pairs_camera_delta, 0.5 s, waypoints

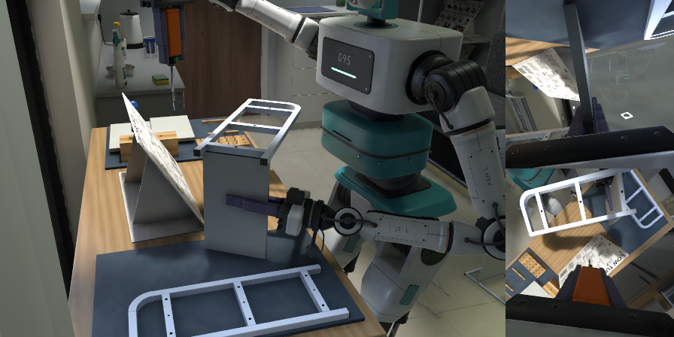R -195 -269 1140, 0 90 43, -59 35 -73, 42. L -45 66 1066, -96 -19 21, -27 39 -88, 12. Base. Camera 675, 0 -90 -43

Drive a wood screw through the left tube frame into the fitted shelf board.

R: position x=+21 y=-6 z=-22 rotation rx=-1.3 ry=-4.5 rz=-0.1 grip=-10 | L: position x=+0 y=-2 z=+0 rotation rx=+1.3 ry=+0.1 rz=-0.1 grip=-12 | base forward=+0 left=+0 turn_left=+0.0
